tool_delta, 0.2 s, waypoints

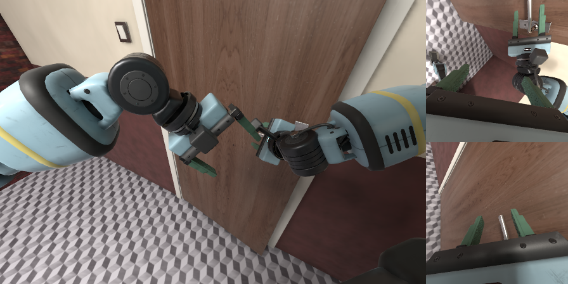R 149 300 428, -14 43 89, 36 -82 45, 57. L 39 226 254, 65 74 14, 72 -67 18, 110. Camera 1353, 0 61 79, 100 0 0

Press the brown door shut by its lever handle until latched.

R483508516501502499500 L500500500
